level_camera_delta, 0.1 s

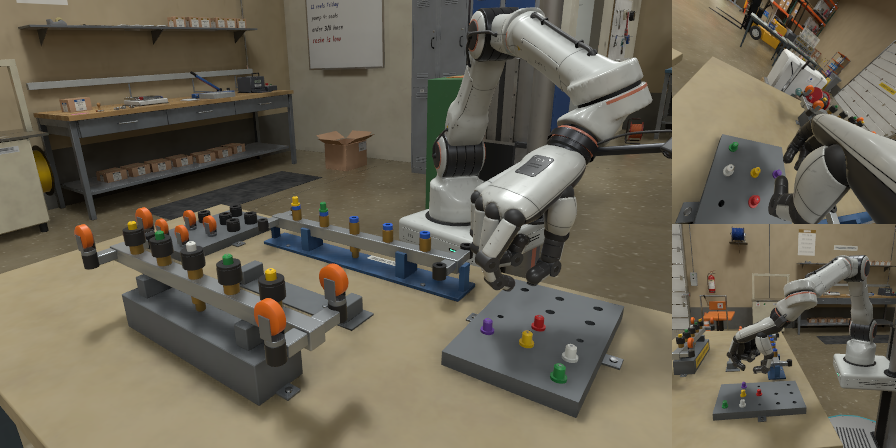R 236 310 584, -8 100 -2, -91 -8 -41, 12, tips 24 43 154, 25 91 156, 9 62 105, -14 57 93, -31 55 84. Base. Camera 402, -2 33 94, 100 5 0

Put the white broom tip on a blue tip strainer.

R530518460499499500501t500499500i500500500m500500500r500500500l501500500 B500500500
